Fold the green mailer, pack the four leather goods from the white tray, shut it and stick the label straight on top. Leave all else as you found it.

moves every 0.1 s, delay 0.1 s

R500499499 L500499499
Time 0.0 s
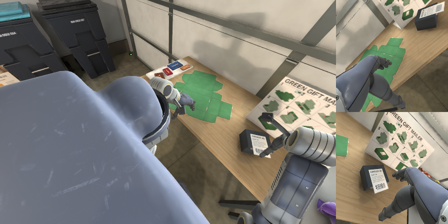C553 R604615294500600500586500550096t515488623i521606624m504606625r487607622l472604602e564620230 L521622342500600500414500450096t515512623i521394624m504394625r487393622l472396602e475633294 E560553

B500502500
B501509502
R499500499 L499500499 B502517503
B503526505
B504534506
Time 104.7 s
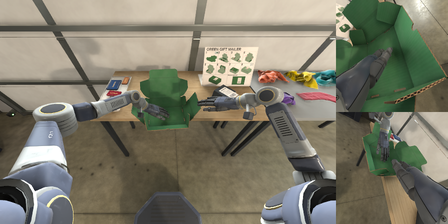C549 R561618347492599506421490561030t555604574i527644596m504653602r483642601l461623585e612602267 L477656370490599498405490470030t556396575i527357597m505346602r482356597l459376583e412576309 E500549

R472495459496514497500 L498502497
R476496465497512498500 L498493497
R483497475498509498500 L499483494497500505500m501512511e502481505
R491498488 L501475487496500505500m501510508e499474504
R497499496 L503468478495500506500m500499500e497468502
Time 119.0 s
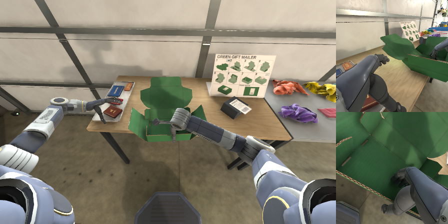C549 R509650339500597476497524597067t515506624i521588625m504587625r488583622l473585609e583608297 L422630364567573487450532419096t515524616i521382617m504381618r488380614l472385594e388589278 E500549

L508507511491490489500e511516504
L508507511491490489500e510513504
L508507510490490489500e510514502
L509508509490489490500e509517500
L509509509490489490500
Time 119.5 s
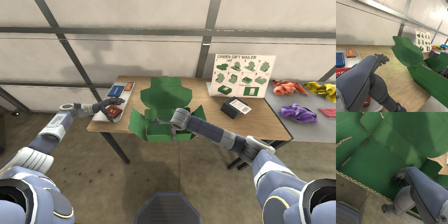C549 R509650339500597476497524597067t515506624i521588625m504587625r488583622l473585609e583608297 L427634370583554490474523406096t515525616i521382617m504381618r488380614l472385594e393596279 E500549

L509508509491490489500
L509509508491490489500
L511510508490489489500
L515511508490490489500
L520511509491491490500e514517497
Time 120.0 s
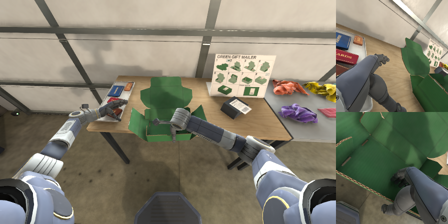C549 R509650339500597476497524597067t515506624i521588625m504587625r488583622l473585609e583608297 L432638376594534500497508400096t515525616i521382617m504381618r488380614l472385594e397604278 E500549

L525510510494493494500
L528508509497496497500
L528506508
L524505507
L514502504
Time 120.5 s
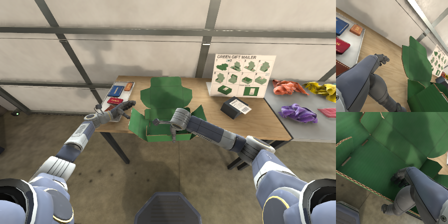C549 R509650339500597476497524597067t515506624i521588625m504587625r488583622l473585609e582608297 L446643381596526505505500400096t515525616i521382617m504381618r488380614l472385594e404611278 E500549

hold
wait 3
L501500500
L502500499
hold
hold
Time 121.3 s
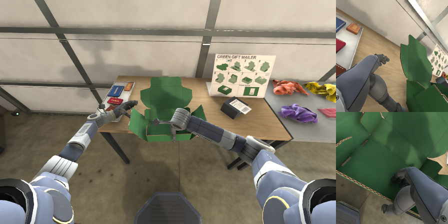C549 R509650339500597476497524597067t515506624i521588625m504587625r488583622l473585609e582608297 L448643382596526505505500400096t515525616i521382617m504381618r488380614l472385594e405612279 E500549

hold
L511500500500502500500
L522500501500504500500
L529500501500506500500
L530500501500506500500e507497512
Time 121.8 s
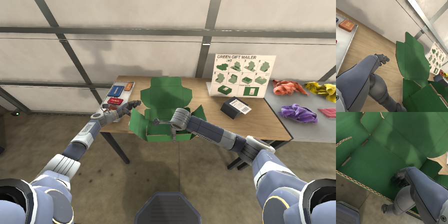C549 R509650339500597476497524597067t515506624i521588625m504587625r488583622l473585609e582608297 L454643382597526501501500400096t515525616i521382617m504381618r488380614l472385594e407612280 E500549

L530499500500506500500e506496512
L528498499500505500500
L521492493500505500500
L513486487500504500500
L506483482i501500499
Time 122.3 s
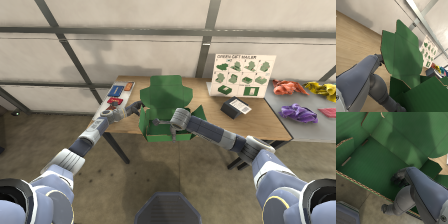C549 R509650338499597476497524597067t515505624i521588625m504587625r488583622l473585609e582608297 L468641380596526491491500400096t514525615i521382617m504381618r488380614l472385594e409611284 E500549

L503482480500501500500
L503484479500500500500t501500500
L503486479500499500500e486501478
L503487477500498500500t502500500
L504488476500497500500
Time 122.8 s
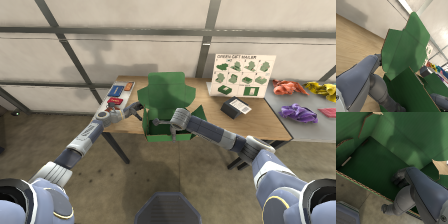C549 R509649339499597476497524597067t515506624i521588625m504587625r488583622l473585609e583607297 L469633369596526491491500400096t514525615i521382616m504381618r488380614l472385594e402612273 E500549

L505491476
L506493476500498501500
L511496481500496501500i500500501
L515499487501494500500e500503485
L517506494501494500500e504505491
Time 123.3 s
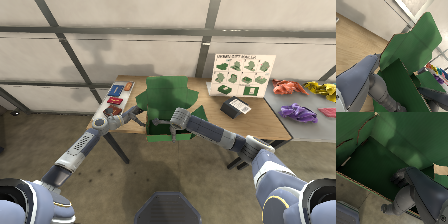C549 R509649339500597476498524597067t515505624i520587625m504587625r488583622l473585609e583608297 L472629358597526499499500400096t515525616i521380616m504381618r488380614l472385594e399615259 E500549

L517515499500495501500t501501500i501502501
L513521500500497501500
L508523500
L505517500t494500501i500501500
Lt491499501
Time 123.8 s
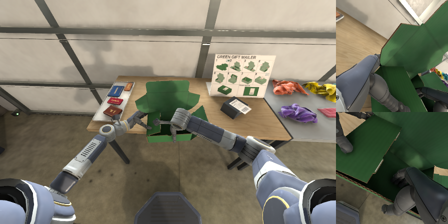C549 R509650339500597476498524597066t514505624i520586625m504587625r488583622l473585609e582608297 L477636358597525505505499400096t523526615i522382617m504381618r488380614l472385594e403619256 E500549

Lt490499501
hold
Lt490500500
Lt490500499
Lt489500499i499500500
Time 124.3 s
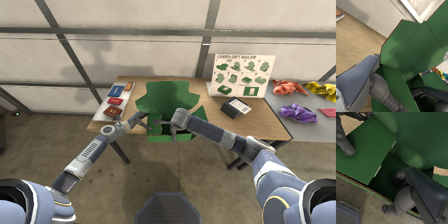C549 R509650339500597475498525597066t514505624i520586625m504587625r488583622l473585609e582608297 L477637358597525505506499400096t520525616i522382617m504381618r488380614l472385594e404620256 E500549

Lt488499499
Lt487499499i499499500
Lt487499499
hold
hold
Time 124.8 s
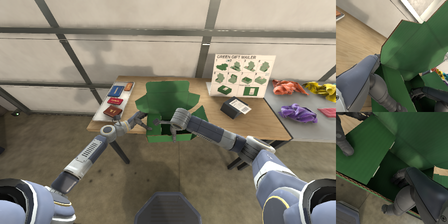C549 R509650339500597475498525597066t514505624i520586625m504587625r488583622l473585609e582608297 L477637358597525505506499400096t517525615i520381616m504381618r488380614l472385594e403620256 E500549

Li501501500
hold
R499506495
R499498493t501499500i501504500m500502500r500503500l500503500
R499488492497499499500t501496500i501505500m500505500r500508500l500508499
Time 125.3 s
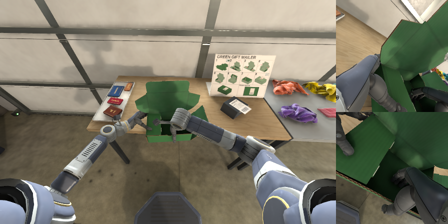C549 R509649338500597475498525597067t515506624i520588625m504587625r488583622l473585609e582608297 L477637358597525505506498400096t516526615i521382616m504381618r488380614l472385594e403619256 E500549

R498476496500497499500t500495500i501505500m500506500r500511500l500509498 Li500500501
R496468500504494500500e500485512 Lt491498501
R493464506507491501500e501481514
R492465510508488501500l500502499e501481513
R491472509507485501500 Li500500499
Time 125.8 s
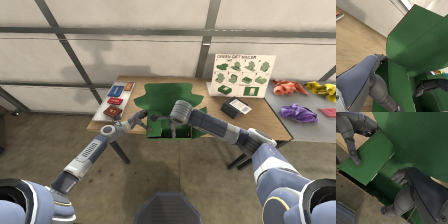C549 R507634339502598481487519597078t515501624i521593625m504593625r488594622l473592608e582602302 L477637357597525505505499400096t513525615i521382617m504381618r488380614l472385594e403619256 E500549

R490481506505484501500
R490488505504483502500 Lt493497500
R491491504503483502500 Lt494497500
R492493504502483501500
R491494504502483501500
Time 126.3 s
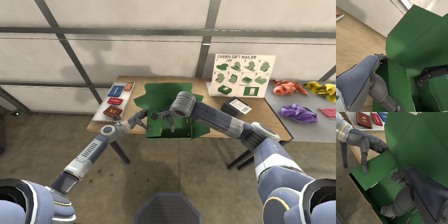C549 R501626342504599490457511590078t515500624i521593625m504593625r488594622l473592608e583597305 L477637357597525505505499400096t514524615i521382616m504381618r488380614l472385594e403619255 E500549

R490495504502483502500e503495502
R491496503502483502500e502495502 Lt494499501
R491496503502483502500e501496502
R491496504501483502500
R491497504501483501500
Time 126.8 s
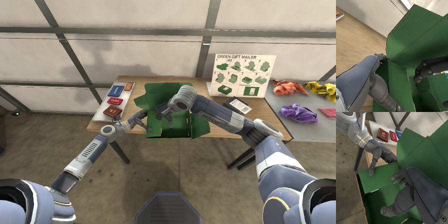C549 R496623345504600495430506571078t515500624i521593625m504593625r488594622l473592608e584593306 L477637357597525505505499400096t514525616i521381616m504381618r488380614l472385594e403619255 E500549

R490498504501483501500
R490499503501483502500 Lt495498500
R491499503501483502500
R490500504501483501500
R490501504501483501500
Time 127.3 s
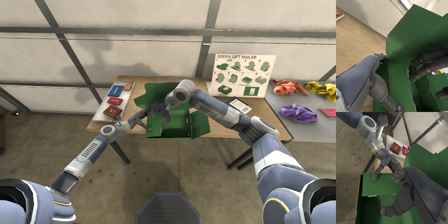C549 R490622347503600498410504544078t515500624i521593625m504593625r488594622l473592608e581592308 L477637357597525505505499400096t515525616i521381616m504381618r488380614l472385594e403619255 E500549

R490501504501483502500e490495506
R490501503500482502500
R491501504500482501500
R490500504501483501500
R490500504501483501500
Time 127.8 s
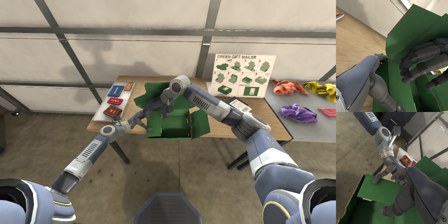C549 R484623350501600499401501512078t515500624i521593625m504593625r488594622l473592608e575590311 L477637357597525505505499400096t515525616i521382616m504381618r488380614l472385594e404620255 E500549

R491501502500485501500
R495500501500492501500
hold
hold
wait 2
R497503501500500507500t500508500i500494500m500494500r500494500l499493501
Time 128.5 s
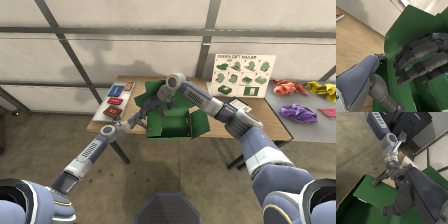C549 R481623351500600500400500495078t515500624i521593625m504593625r488594622l473592608e569589313 L477637357597525505505499400096t516525616i521381616m504381618r488380614l472385594e404620255 E500549

R493507502500500513500t500514500i500488500m500488500r500488500l499489501
R491510502500501515500t500514500i500488500m500488500r500488500 Lt493499500
R492512502500501514500t500502500i499500500m499500500r500494500l500500499
R495516501t501511500i500495500m500498500r500495500l500500499e499513493
R497520500500500500500t500501500i500496500m500497500
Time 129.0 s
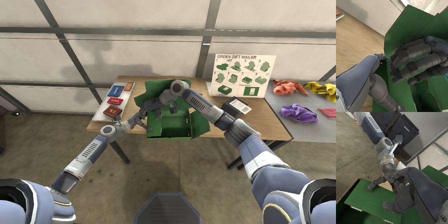C549 R477627352480598499402480496054t515513624i521582626m504582625r488582622l472581610e570599308 L477637357597525505505499400096t515525616i521381616m504381618r488380614l472385594e404620255 E500549

R497522499500500496500t500503500i500496500
R497522499500500494500t500501500i500499500m500499500l500499500 Lt494500500
R498523499500500494500t502517498i500491499m500497500
R498523499500500495500t503528494i500485498m500494499
R498523498500500496500t501495500i500501500m500498500 L500504500
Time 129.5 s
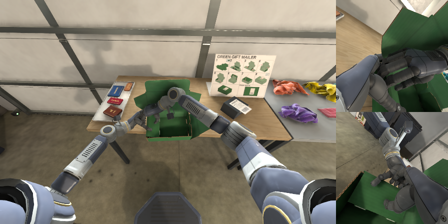C549 R475639353485599499401485496043t514520624i521577625m504580625r488579622l473580609e567600308 L477637357597526505505499400096t514525616i521381616m504381618r488380614l472385594e404620255 E500549

R497520498t501485502
R498513498500500499500t501478503i500509501 L500504500
Rt500486501i500505500 L500505500
Ri500503500
L501504501t494499500
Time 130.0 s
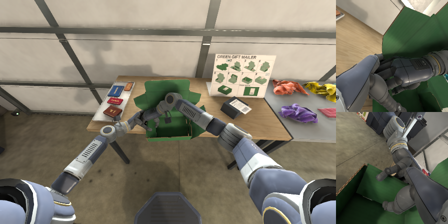C549 R474647353489599499401489497052t515512625i521579626m504577625r488579622l473580609e564602307 L477638357597525505505499400096t516525616i521381616m504381618r488380614l472385594e404620255 E500549

Rt500501500 Lt493499500
Rt500502500i501501500
Rt500504500i501500500
Rt500505500
R500500499501499499500t500500499i500495500m500496500r500495500l500495500 Lt492498500
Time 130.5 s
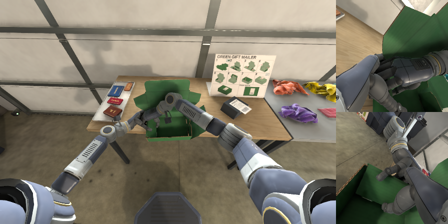C549 R474647353489599499401489497054t515509625i521579626m504577625r488579622l473580609e564602307 L477638357597526505505499400096t516525616i521381616m504381618r488380614l472385594e404620255 E500549

R499501499501497499500t500499500
R498501499501495499500t500499500i500495500m500496500r500495500
R497502499501495499500t499501500i500495500m500496500r500495500l500495500 Lt491499500
R497502498501495498500i500495500m500496500r500495500l500495500 L500501501
R498503498501495498500i500495500m500496500r500495500l500495500 L499494502t490499500
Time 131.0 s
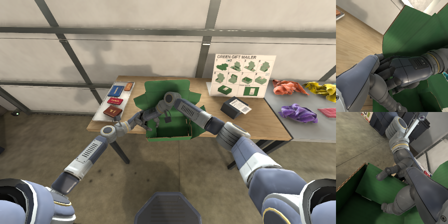C549 R474647353491600500401491492050t517508624i521573625m504573625r488573622l473575609e562601309 L477638357597526505505499400096t517525616i521381616m504381618r488380614l472385594e404620255 E500549

R498503498501495498500i501495500m500496500r500495500l500495500 L496488503
R497503498501494498500i501495500m500496500r500495500l500495500 L491486504
R497502497501494498500i501499500m500496500r500495500l500495500 L482486503t500500501e490491502
R498502497501495499500i500501500m500496500r500495500l500495500 L471489502t503500501i501500501e489491499
R499501499501496499500m500496500r500495500l500495500 L463493500501501502500t506501500e491492496
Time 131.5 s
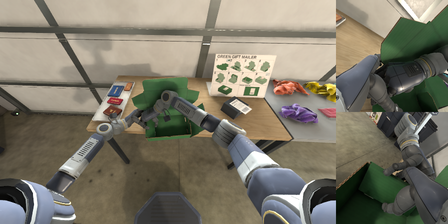C549 R472648352494600499402494483043t515509624i521566626m504566625r488565622l472566609e558599310 L473632358597525505506500400096t507524616i521381616m504381618r488380614l472385594e401617255 E500549

Rm500498500r500500499l500495500 L462493498502501503500t506501500e491492495
R501499499t501517499i500493498m500499499r500498499l500499500 L466491494504502506500t505501499
Rt502532495i500486496m500496498r500497499 L476489487506504510500
Rt503542489i499481493m500492496r500496499 L486487482508506514500
Rt502531491i499482493r500496499 L493488480509506515500
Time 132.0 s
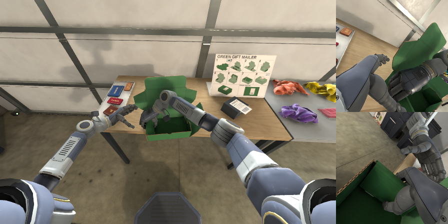C549 R472649352495600499402495479030t516519624i521563624m504563624r488562621l472562609e557598310 L455628355594534504502506400096t515525616i521381617m504381618r488380614l472385594e395612250 E500549

Rt502525492i499477492m500489497r500497499l501498499 L496488479509506515500
Rm500490498 L496488479509506515500e487484488
Rt502518494i498480493m500492499r500498500 L496488480509506514500e488484489
Rt502522491i495481492m501490497 L497489481508506514500
Rt504525489m501488496r500497499 L498490484507505511500
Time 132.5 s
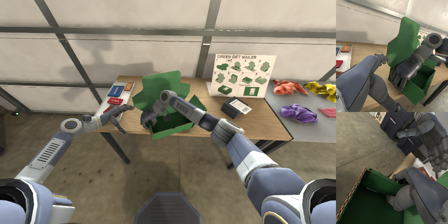C549 R472649352495600500402495479005t515534622i524551623m504555623r488558621l473560609e557598310 L450623345581559502487521403096t515525615i521381617m504381618r488380614l472385594e388604243 E500549

Rt505527489i499481492 L499495491504502506500
hold
Rt506528488i499481491m501489495
hold
hold
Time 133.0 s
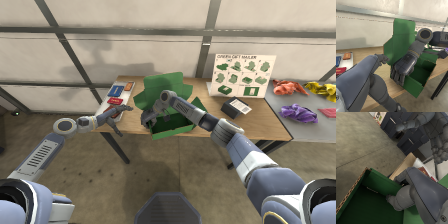C549 R472649352495600499402495479004t514532623i521550624m505552624r488556620l473560608e557598310 L449621341574567503481525405096t515525615i521381617m504381618r488380614l472385594e386602240 E500549

hold
hold
Rm499488494 L501499499
R501499498 L501498499
hold
hold
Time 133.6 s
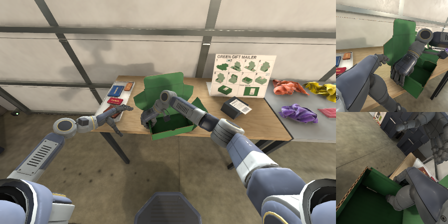C549 R472649352495600500402495479004t515532623i522550624m504551625r488555620l473560608e557598310 L449621341574567503481525405096t515525615i521381617m504381618r488380614l472385594e386602240 E500549

hold
Rt503518494i498489495m501493496
Rt500503499i500498499m500499499
Rt500499500i500501500m500501500r500501500l500501500
Rt500498500i500503500m500503500r500503500l500503500
Rt500497500i500504500m500504500r500505500l500505500
Rt500495500i500509500m500509500r500507501l500507500
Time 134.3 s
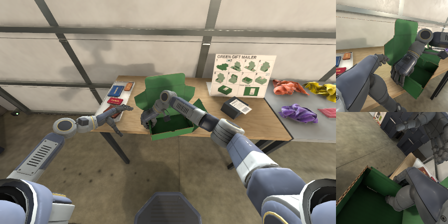C549 R472649352495600500402495479008t515529623i522552625m503553625r488556620l473561608e557598310 L449621341574567503481525405096t515525615i521381617m504381618r488380614l472385594e386601240 E500549

Rt500489500i500517500m500514500r500512501l500512501
Rt500493501i499515501m500514501r500510501l499508501
Rt500498501m500510501r500507501
Rt500502501r500503501
hold
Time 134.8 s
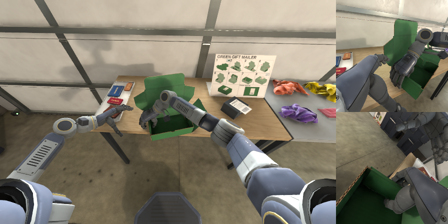C549 R472649352495600500402495479034t515520624i521569625m503569625r488570621l472573609e557598310 L449621341574567503481525405096t515525615i521381617m504381618r488380614l472385594e386602240 E500549

Ri500501500
R502499499
R503499499
R503499500
R503498500
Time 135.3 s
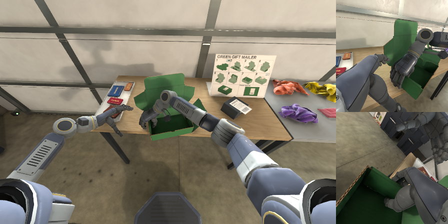C549 R473649352495600500402495479034t515522624i521571626m503571625r488571622l472573609e558598310 L449621341574567503481525405096t515525615i521381617m504381618r488380614l472385594e386602240 E500549

R504498500
R504498500e504497501
R504494499
R503483499
R501473499
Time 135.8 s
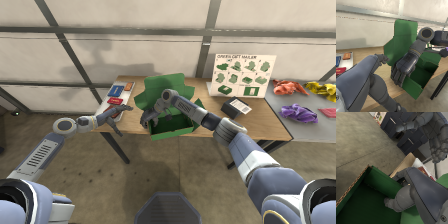C549 R474646352495600500402495479034t515522624i521571626m503571625r488571622l472573609e559597311 L449621341574567503481525405096t515525615i521381617m504381618r488380614l472385594e386601240 E500549

R501468499 L501499498
R504470499500499499500
R511477497500498498500
R516486496500498497500e510491503
R516497496500498497500
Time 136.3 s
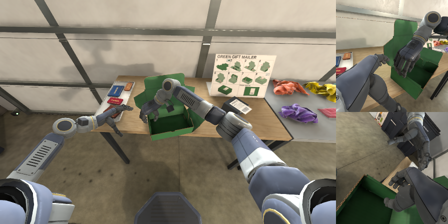C549 R477632352497600500403497477034t515522624i521571626m503571625r488571622l472573609e562592313 L449620341574567503481525405096t515525615i521381617m504381618r488380614l472385594e386601240 E500549

R513505496500498497500
R507510497
R503512499
R502514499m501501500
R502512499
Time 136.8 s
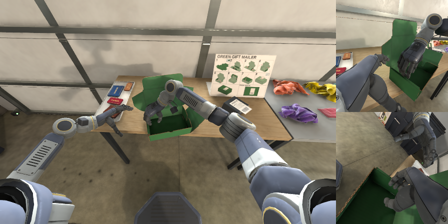C549 R481636351500600500403500475033t515522624i521571626m504570625r488571622l472573609e565592313 L449620341574567503481525405096t515525615i521381617m504381618r488380614l472385594e386601240 E500549

hold
hold
hold
Rm500502502
R502509498500499497500
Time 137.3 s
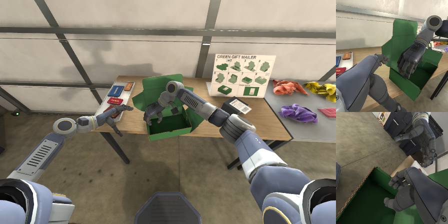C549 R481636352498600500403498476033t515522624i521571626m504570624r488571622l472573609e565594312 L449621341574567503481525405096t515525615i521381617m504381618r488380614l472385594e386602240 E500549

Rt500499500i500501500m500503502r500501500l500501500 Li500502501m500501501l500501501
R501502498t500491500i500509500m500512502r500510500l500509500 Lt500492505i500512507m500510506r500509506l500509507
R501492498m500514501 Lt500488507i500514508m500513507r500512507l500511508
R501480499m500513500l500507500 Li500514507m500513506r500512507l500511507
R502470500m500503499e501483507 Lt500493504i500514503m500512503r500512503l500510506
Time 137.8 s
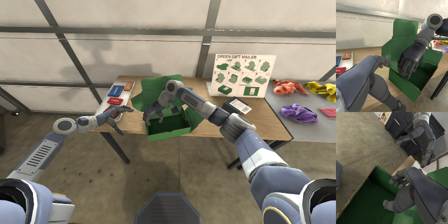C549 R482634351499600500403500475051t515515625i521579626m504582626r488580622l472581610e565593312 L449621341574567503481525405096t515517621i521392623m504391624r488390619l472394601e386601240 E500549

R510470501m500498499e506483506 Lt500493503i500511501m500511501r500511501
R523473506m500496500 Lt500488502i500511500m500512500r500513500
R534477511m500497500 Lt500489502i500511500m500511500r500513500l500506503
R541481512 Lt500488500i500511500m500511500r500513500l501510504
R545485512 L504499499503503503500t500490500i500511500m500512500r500513500l501510503
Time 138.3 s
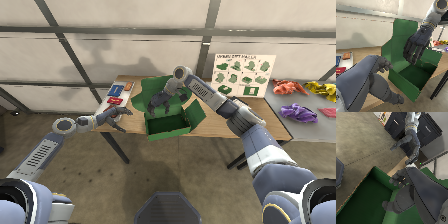C549 R493620355500600500403500475052t515513624i521580626m504581626r488581622l472582610e570586314 L449620341574567503481525405077t515502625i521412626m505409626r488409621l472404607e386601240 E500549

R546488511e523492495 L508499497507507507500t500490500i500510500m499512500r500512500l500511502
R547489510 L511498496509509510500t500489500i500505500m499505500r500505500l500511500
R547489510 L511498495509509512500t500490500i500504500m500505500r500504500l500504500
R547491511 L511498495510509512500t500501500i500501500m500501500l500503500
R547493511 L511499495510509511500t501493499i500507499m500506499l500501500e496493509
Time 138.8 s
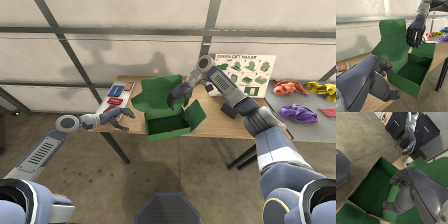C549 R518613362500600500403500475052t515513624i521580626m504581625r488581622l472582610e582583311 L453620339563578503463533413049t515486625i521423626m504422626r488422621l473419609e385600242 E500549

R547496510 L511499496509510511500t500497500i500501500m500502500
R547499510e513491496 L512499497509510511500t500495500i500499500m500501500
R547500510e511490497 L512500498508511510500
R548500510e509489498 L511501499508512510500
R547500510e506488500 L512501500507512511500
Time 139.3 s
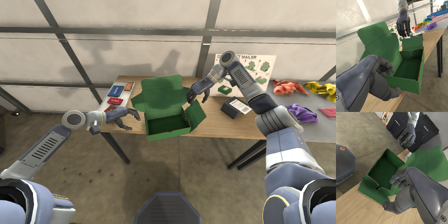C549 R544612368500600500403500475052t515513624i521580626m504580625r488581622l472582610e590579308 L458621338547588506440537429044t515483625i521424625m504424625r488423621l473421609e383596248 E500549

R546500510e502487502 L512502502505512511500
R541500509e499485504 L512503504504513510500
R532500507 L512504506502514509500
R519499503 L512505507501514509500
R507499500 L512505507501514510500
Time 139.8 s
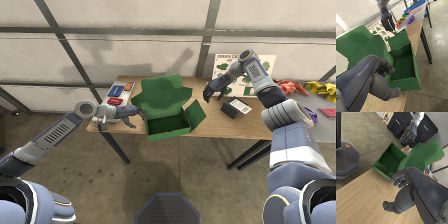C549 R565612373500600500403500475052t515513624i521580626m504580625r488581622l472582610e592572309 L464623341530595504418528450044t515483625i521424625m504424625r488423621l473421609e382591263 E500549

L512505507501514510500
L512505507501514510500
L513505507502515509500e513485534
L513505507502515509500
L512505506501514510500
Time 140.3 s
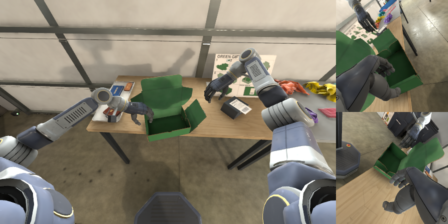C549 R566612373500600500403500475052t515513624i521580626m504580625r488581622l472582610e592572309 L470626345512599500404512475044t515483625i521424625m504424625r488423621l473421609e388584281 E500549

L512504506501514510500
L509503505501510507500
hold
L500500499
hold
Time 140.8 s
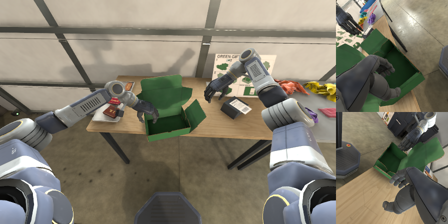C549 R566612373500600500403500475052t515513624i521580626m504580625r488581622l472582610e592572309 L474628348500600500400500492044t515483625i521424625m504424625r488423621l473421609e394579293 E500549

hold
hold
hold
R499500499 L499501499
hold
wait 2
